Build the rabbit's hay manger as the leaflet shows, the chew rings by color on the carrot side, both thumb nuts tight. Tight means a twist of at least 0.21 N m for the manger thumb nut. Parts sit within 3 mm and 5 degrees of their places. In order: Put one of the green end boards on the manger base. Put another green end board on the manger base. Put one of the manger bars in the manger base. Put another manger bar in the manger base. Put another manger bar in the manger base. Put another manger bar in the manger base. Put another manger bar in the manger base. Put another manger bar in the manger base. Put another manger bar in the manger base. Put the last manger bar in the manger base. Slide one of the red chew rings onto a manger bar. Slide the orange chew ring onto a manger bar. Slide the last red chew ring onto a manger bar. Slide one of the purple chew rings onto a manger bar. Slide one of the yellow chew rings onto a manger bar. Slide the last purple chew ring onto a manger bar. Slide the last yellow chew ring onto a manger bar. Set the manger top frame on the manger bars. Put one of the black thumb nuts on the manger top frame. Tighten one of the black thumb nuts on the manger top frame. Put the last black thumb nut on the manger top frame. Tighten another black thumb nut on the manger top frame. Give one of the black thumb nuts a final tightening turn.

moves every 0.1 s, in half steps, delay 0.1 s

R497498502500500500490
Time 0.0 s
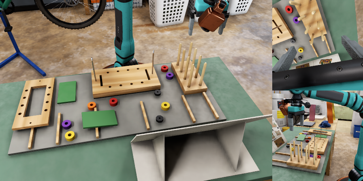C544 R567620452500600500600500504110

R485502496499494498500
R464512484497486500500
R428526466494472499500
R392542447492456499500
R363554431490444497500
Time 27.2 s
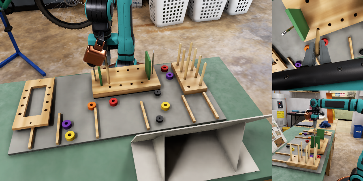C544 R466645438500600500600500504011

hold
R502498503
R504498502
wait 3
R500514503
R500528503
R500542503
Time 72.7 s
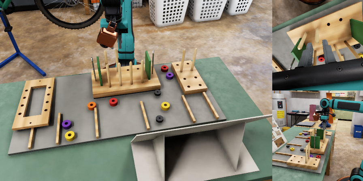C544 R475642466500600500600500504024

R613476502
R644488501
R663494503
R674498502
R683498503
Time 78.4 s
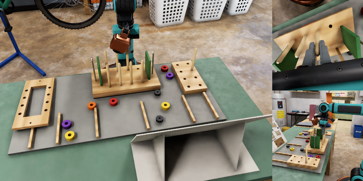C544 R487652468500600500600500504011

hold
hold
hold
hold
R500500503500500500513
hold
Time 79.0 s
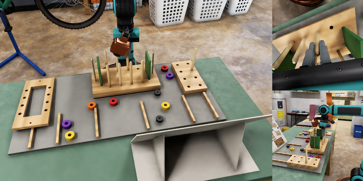C544 R487656468500600500600500504011

hold
hold
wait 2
R500472500
R501444502
R503406500
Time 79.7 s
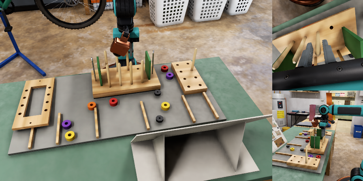C544 R487656468500600500600500504024

R508386501
R521400502
R541426502500500500510
R578458502
R614478501
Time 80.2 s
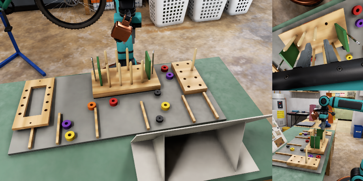C544 R490638468500600500600500504034

R649490500
R670496502
R683498503
R688498504
R690500503
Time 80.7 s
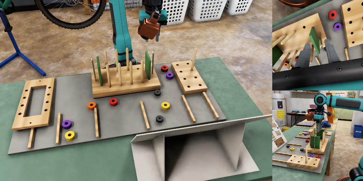C544 R518636468499600500600501504034

R690504503
R687510502
R680518502
R648532503
R614546504
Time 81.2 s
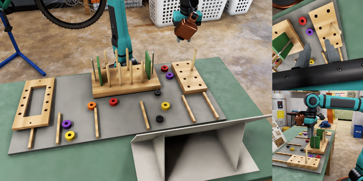C544 R553638468499600500600501504034

R572570504
R544590503
R521594502
R508584501
R501556502
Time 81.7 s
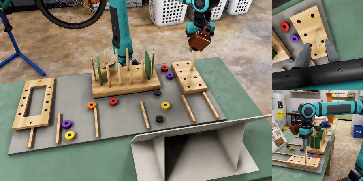C544 R565650468499600500600501504034

hold
hold
hold
hold
hold
R498498501500500500466
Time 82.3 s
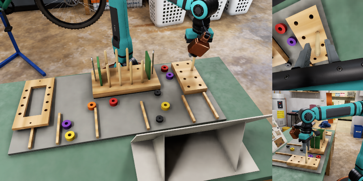C544 R566658468500600500600500504034

hold
hold
hold
R500484503
R500458503
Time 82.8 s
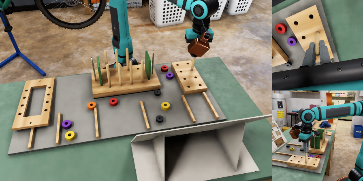C544 R566658468500600500600500504011

R497420502
R491380501
R481350501
R467330502
R446324504
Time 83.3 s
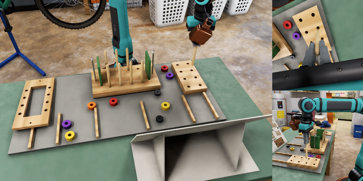C544 R565643468500600500600500504011

R426324507
R401336507
R377356508
R353382508
R334412510
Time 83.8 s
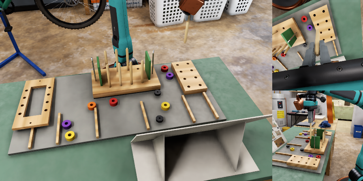C544 R552612468500600500600500504011

R319444510
R312476511
R318516512
R332558511
R361604510
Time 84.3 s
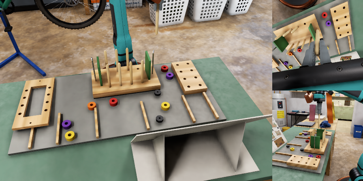C544 R520601469501600500600499504011

R396640507
R432666505
R461678504
R481668504
R491640504
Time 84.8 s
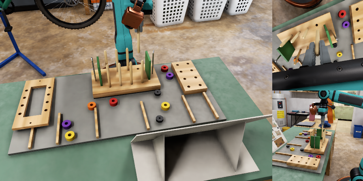C544 R500629470500600501600500504011

R498596504
R500554503
R500524503
hold
hold
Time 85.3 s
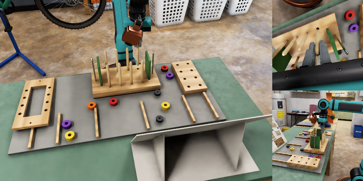C544 R499645470500600500600500504011

hold
hold
R501514502
R501528502
R500542503
R500546503
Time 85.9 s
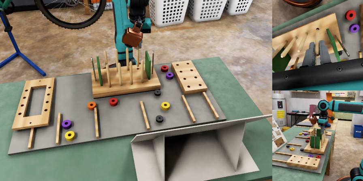C544 R499647470500600500600500504011

R500548503
R500544503
R500534503
R500518503497500500500
hold
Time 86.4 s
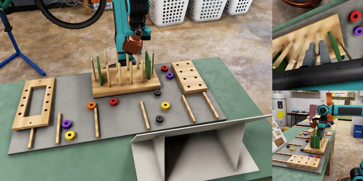C544 R499656470500600500600500504011

hold
hold
hold
R500500500500500500513
hold
hold
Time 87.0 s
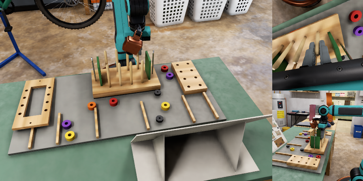C544 R499656470500600499600500504014

hold
hold
hold
hold
R500494503
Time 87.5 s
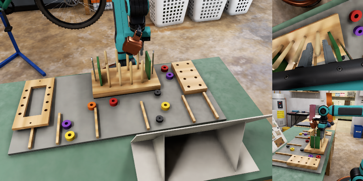C544 R499656470500600499600500504024

R500470503
R500438503
R502406503500504500500
R505392504503508500500
R509414506506520501500
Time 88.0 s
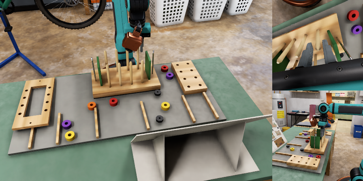C544 R499652470500600499600500504024

R518448507507534500534
R531482512513560498500
R545498517519586496500
R557506520523608491500
R564506520523620488500
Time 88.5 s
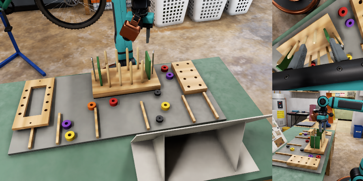C544 R503640472502600505597500478058

R570504521523626484500
R570504518520628480500
R572502517517630475500
R572504514513630473500
R571510513509630471500
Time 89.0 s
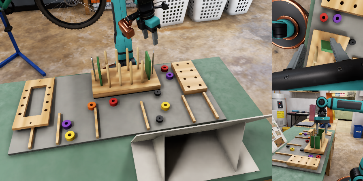C544 R516641475519598511551499414058

R570524508503628470500
R566558506499624471500
R560594504494618472500
R548632502492598476500
R536654501491576481500
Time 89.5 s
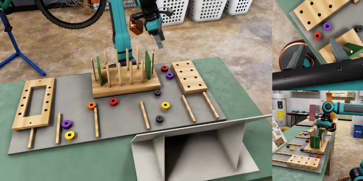C544 R529648476536593489471500404058

R521646502495550489500
R512620503495530494500
R507578502
R502542503
R501516502
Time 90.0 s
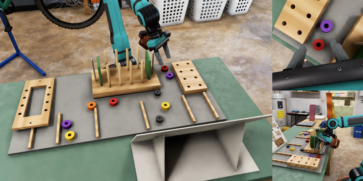C544 R533673476537589472439500421058

hold
hold
hold
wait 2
R500522503
R501542504
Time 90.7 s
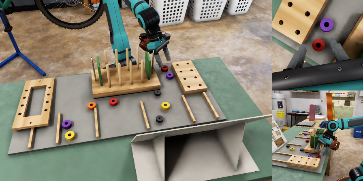C544 R534675476537589472439500421058

R501556504
R501554504
R500538503
hold
hold
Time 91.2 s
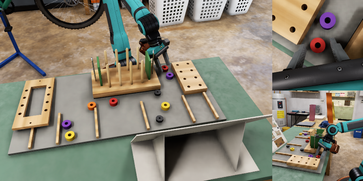C544 R534683477537589472439500421058

hold
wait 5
R502500499
hold
hold
R501498502
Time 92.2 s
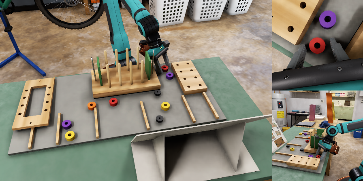C544 R534685477537589472439500421058

hold
hold
R500498503500500500460
R500500500500500500460
R500500500500500500460
R500500500500500500465
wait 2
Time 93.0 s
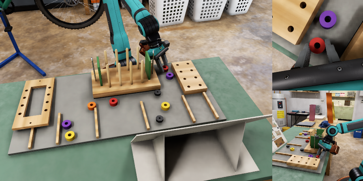C544 R534685477537589472439500421035

R498484501
R498456501
R489416498500504500500
R475374496500508500500
R455342493500514500500
R440324489500518500500
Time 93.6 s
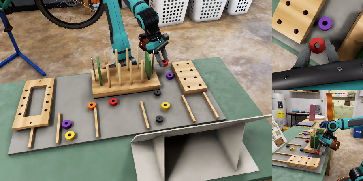C544 R532672476536589471437500422035

R418326486500524500500
R393340479500532500500
R371370475498538501500
R354406473498544501500
R346440472500546503500
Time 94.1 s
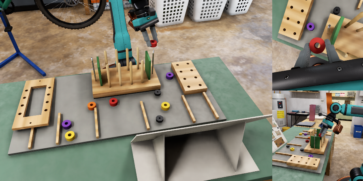C544 R514643473531588465425501434035

R340470471500548503500
R339490469500548503500
R334506470501550502500
R329518469501552502500
R338524472501548502500
